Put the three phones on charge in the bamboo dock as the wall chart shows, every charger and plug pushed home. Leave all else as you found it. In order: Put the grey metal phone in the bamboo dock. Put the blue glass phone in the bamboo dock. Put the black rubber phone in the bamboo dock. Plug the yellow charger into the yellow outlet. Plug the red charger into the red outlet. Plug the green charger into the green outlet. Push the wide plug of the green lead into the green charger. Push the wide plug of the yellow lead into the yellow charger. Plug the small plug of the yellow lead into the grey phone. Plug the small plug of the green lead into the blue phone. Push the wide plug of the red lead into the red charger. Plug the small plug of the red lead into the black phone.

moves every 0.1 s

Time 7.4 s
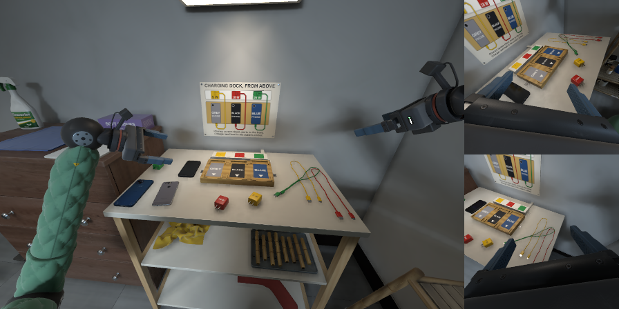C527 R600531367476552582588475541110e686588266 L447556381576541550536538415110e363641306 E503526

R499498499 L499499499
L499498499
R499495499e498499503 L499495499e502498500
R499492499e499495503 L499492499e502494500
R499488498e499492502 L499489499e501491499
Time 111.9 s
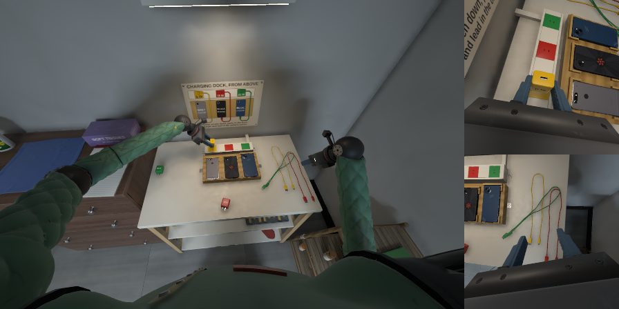C550 R589652370483588543593501536060e608674242 L471681426563577506509500400037e366616319 E494550

L499499499
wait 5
L500498499
hold
hold
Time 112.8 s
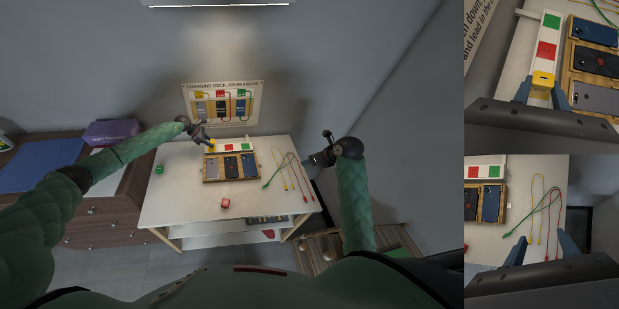C550 R589652370483588543593501536060e608674242 L471681426563577506509500400037e366616319 E494550

L500498499
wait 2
L500501499
L500504499
L500505499
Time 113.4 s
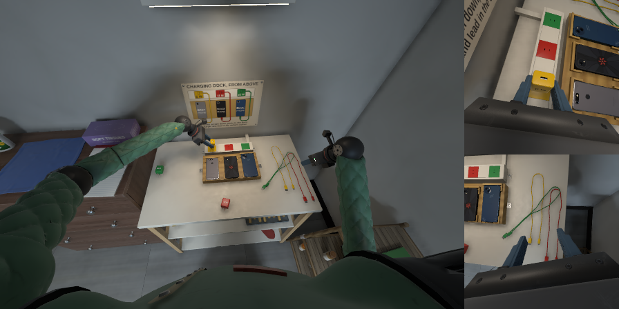C550 R589652370483588543593501536060e608674242 L471683426563577506509500400037e367617319 E494550

L500503499
L500502498
L500502497
L500502496
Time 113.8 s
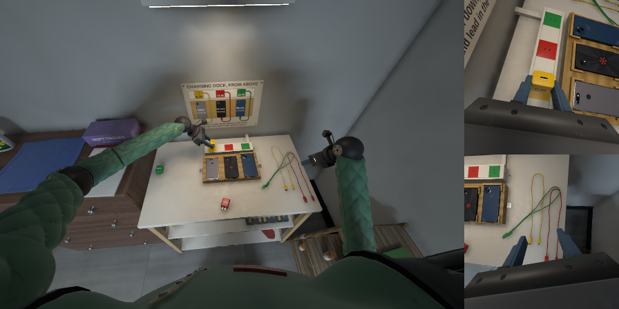C550 R589652370483588543593501536060e608674242 L471683427564577506509501400037e367617319 E494550

L500502496499500500500
L500502496
L501502496
hold
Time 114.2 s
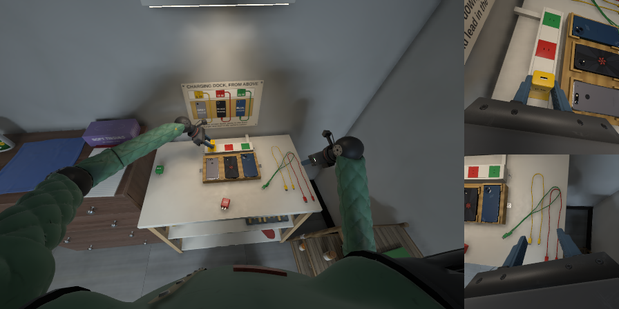C550 R589652370483588543593501536060e608674242 L471683426564577506509500400038e367617319 E494550

L502502498
L502501499
L502501500
L503499500
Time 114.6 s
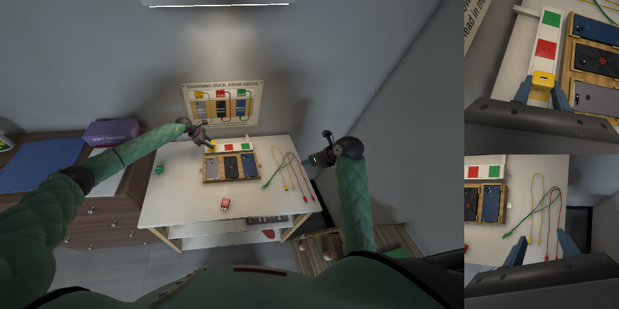C550 R589652370483588543593501536060e608674242 L471684426563577505509499400037e367617319 E494550

hold
L503498500501500497500
L502498500501500495500
L501498500502499492500
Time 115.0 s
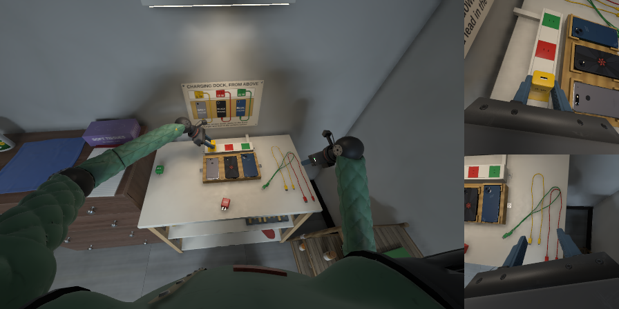C550 R589652370483588543593501536060e608674242 L472684426567574505509499400038e368618319 E494550

L499499499502500489500
L498499499502500488500
L497500499502500489500
L497500499501500492500
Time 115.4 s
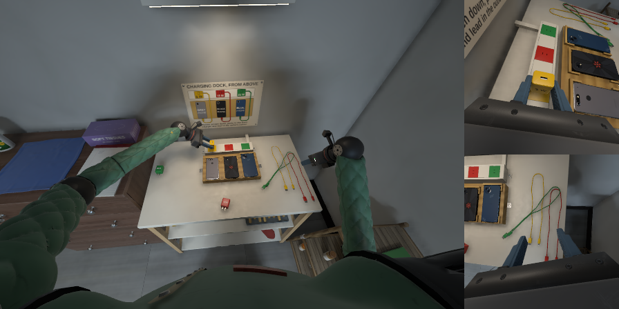C550 R589652370483588543593501536060e608674242 L471684426578563507509500400038e368624314 E494550

L498501499
hold
L499501499
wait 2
L498502499
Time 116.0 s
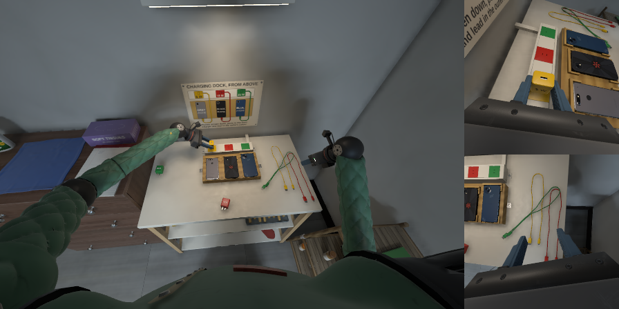C550 R589652370483588543593501536060e608674242 L470684426579561507509500400037e368626313 E494550

L498504499
L498506499
L498507499
L498506499
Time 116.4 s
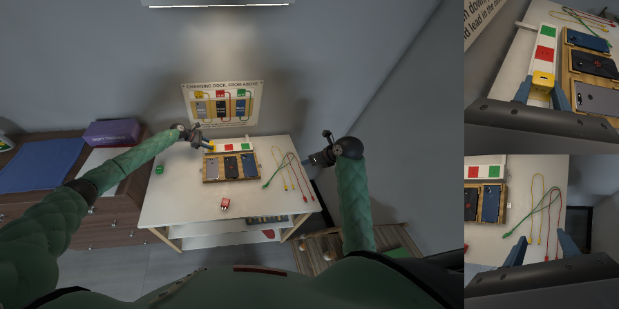C550 R589652370483588543593501536060e608674242 L470686426579561507509499400038e368627313 E494550

L499507499
L499507499
hold
hold
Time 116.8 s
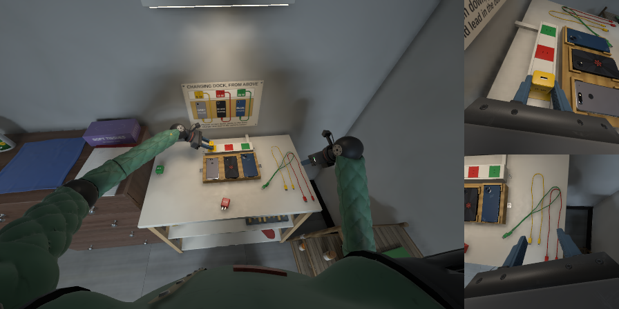C550 R589652371483588543593501536060e608674243 L470686427579561507509500400038e369627313 E494550

hold
L500502499
L500498499501499502510
L500497499501499502508
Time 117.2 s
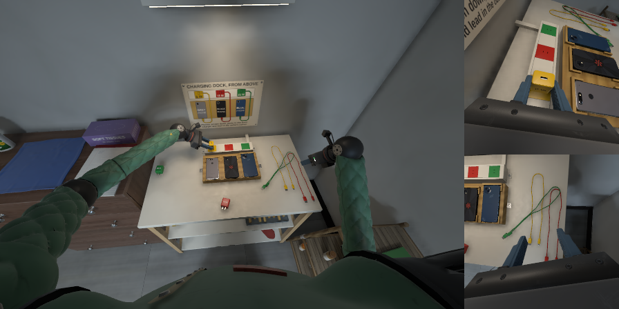C550 R589652371483588543593501536060e608674243 L470686426578562507509500400045e368626313 E494550

hold
L500497498500500500500
hold
L499497498
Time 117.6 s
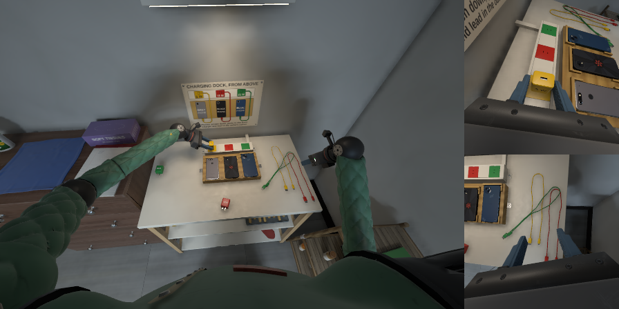C550 R589652370483588543593501536060e608674242 L470686426578562507509500400046e368626312 E494550

L499496499
L500493499
L500490499
L500484499
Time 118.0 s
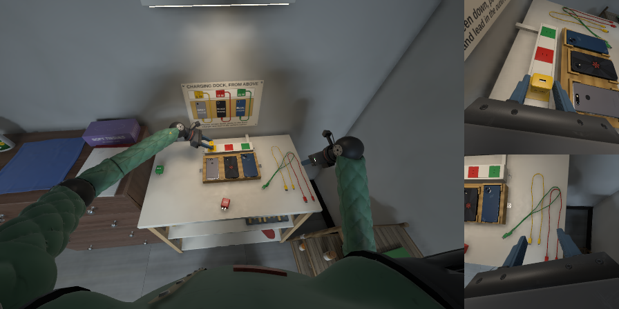C550 R589652370483588543593501536060e608674242 L470683426578562507510500400046e367625312 E494550

L500480499
L500482499
L500487499500500500467
L501493499
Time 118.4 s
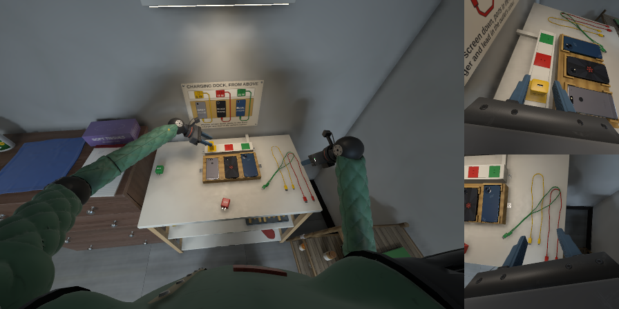C550 R589652370483588543593501536060e608674242 L470676426578562507510500400036e365623313 E494550

L502496500
L502499500
L501500499
L500503498
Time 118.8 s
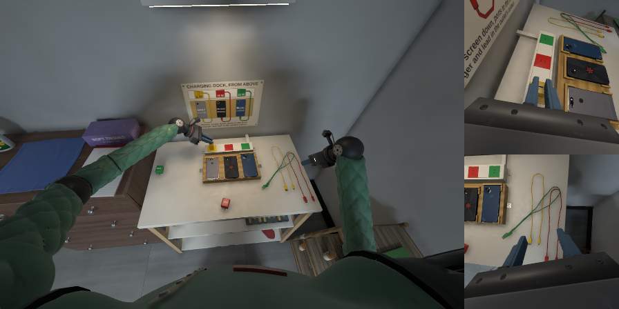C550 R589652370483588543593501536060e608674242 L471677426578562507510500400013e365623313 E494550

L500506498
L500507499
L499508499
L499512499
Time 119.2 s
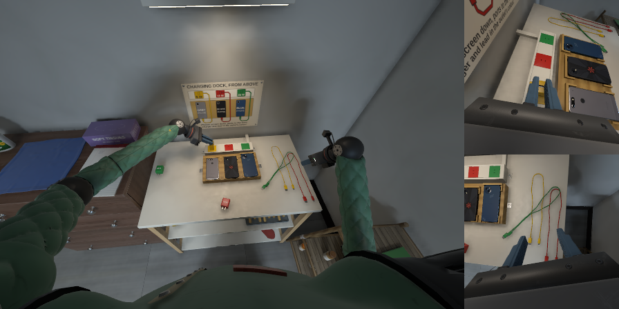C550 R589652370483588543593501536060e608674242 L471678426579561508510500400013e366624313 E494550

L499514499500500501500
L500513499
hold
L500511497
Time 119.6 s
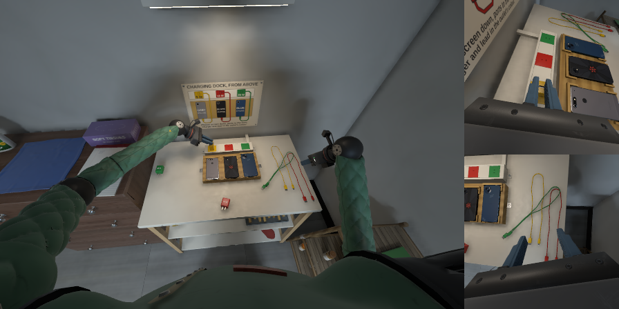C550 R589652371483588543593501536060e608674243 L471679428579560508510500400013e367625314 E494550

hold
L500510497
L500503498500500501500
L500496498500500500500
L500494499
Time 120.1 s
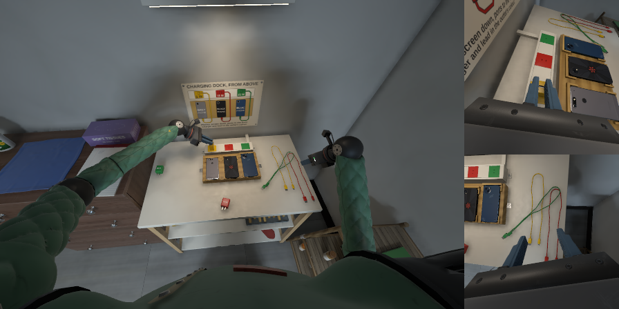C550 R589652371483588543593501536060e608674243 L470679427580560508510500400013e367625313 E494550

hold
hold
hold
L500498498
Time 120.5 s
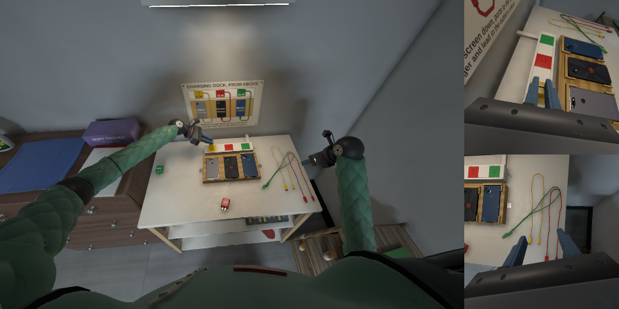C550 R589652370483588543593501536060e608674242 L471678426579560508510500400013e366624313 E494550

hold
hold
L500500499
L500499499
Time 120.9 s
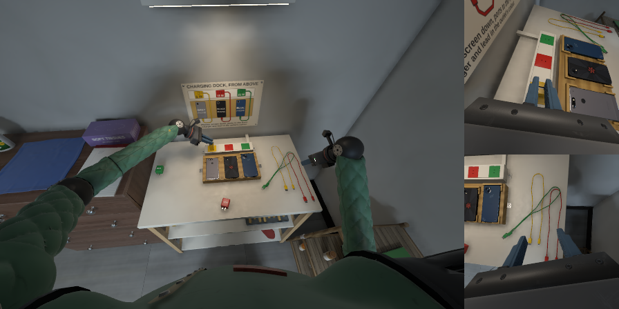C550 R589652370483588543593501536060e608674242 L471678426579560508510500400013e366624312 E494550

hold
hold
hold
R499498501501500500500
R497496505502499499500
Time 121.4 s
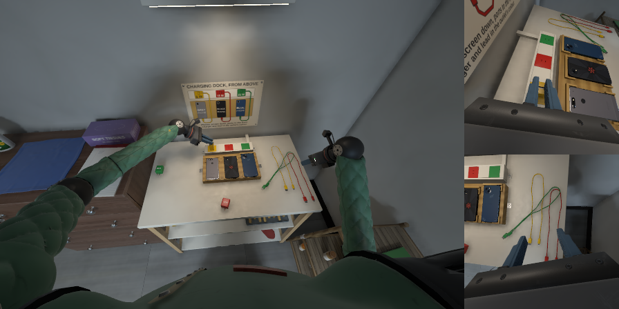C550 R589652370483588544593500536060e608674242 L471678426579560508510500400013e366624313 E494550

R494494509503498498500
R492492512505497498500e503498514
R489490516506496498500e504498516
R487487520508495497500e504498520
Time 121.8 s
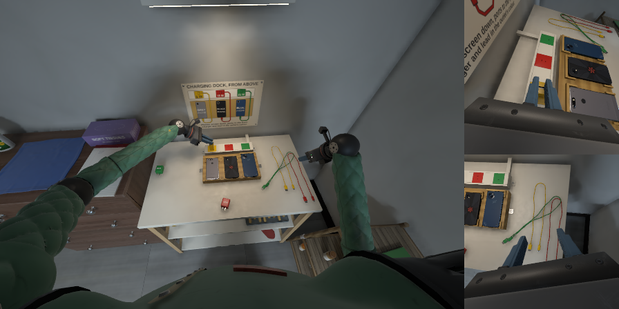C550 R586649376483586549592495540060e609673246 L471678426579560508510500400013e366624312 E494550

R485484523509494496500e504497523
R483483526510493496500e504496524
R479480529512493495500e503496527
R477477531513492494500e504495529
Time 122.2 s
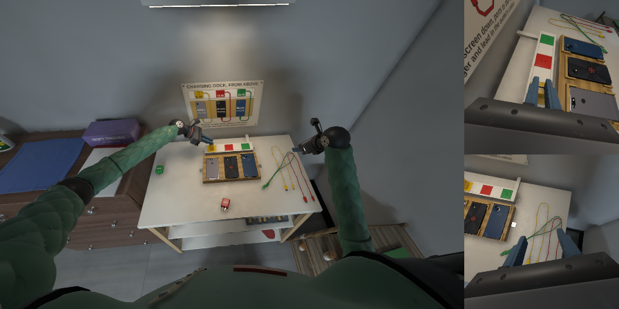C550 R580643386483580557587485546060e611672255 L471678426579560508510500400013e366624312 E494550

R474473533515491493500e505494532
R472470534516490493500e505492533
R469468533517490492500e505491534
R467465532518489491500e506489535
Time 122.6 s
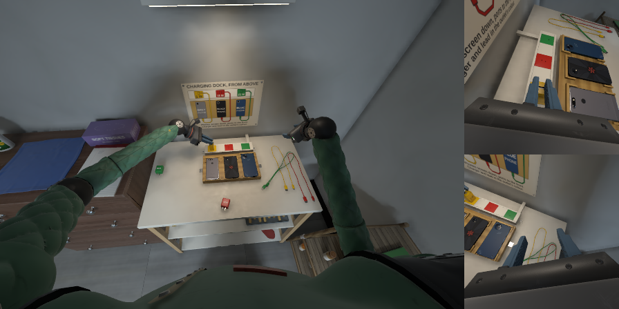C550 R567631402483566573577463552060e614669267 L471678426579560508510500400013e366624312 E494550

R464463532519488490500e506488537
R462461530519488490500e506486538
R459459528521488489500e507484538
R457458525522487488500e507482537
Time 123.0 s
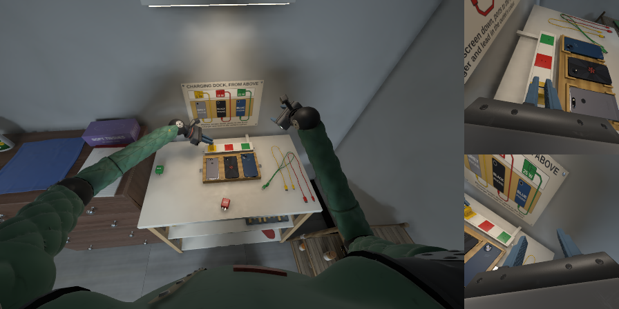C550 R553617414479550584562440551060e617663282 L471678426579560508510500400013e366624312 E494550

R456457522522487487500e508480538
R455457518523487486500e508478538
R453458513524486486500e509477537
R451458509525485485500e510475537
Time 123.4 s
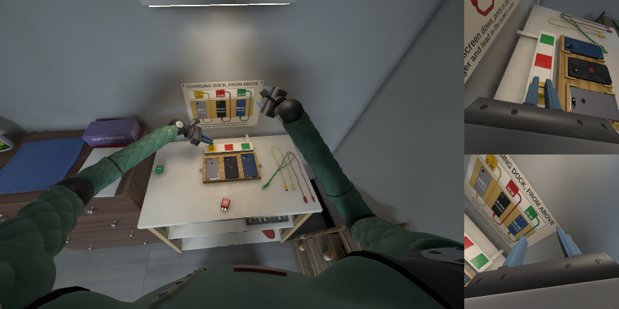C550 R531597424468523592535413534060e622654297 L471678426579560508510500400013e366624312 E494550

R451460505525486484500e510472536
R452463500525486484500e510470535
R452467495526486483500e511469533
R454473492526486483500e511468531
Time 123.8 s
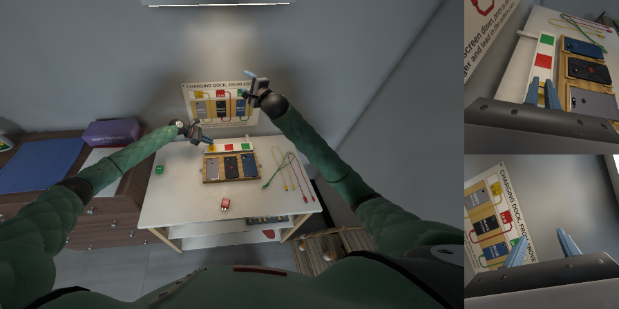C550 R513584426454502589511401508060e626642311 L471678426579560508510500400013e366624311 E494550

R454476488526485483500e512466531
R457481484525485483500e512464530
R461487482525486483500e512464527
R465492480525486483500
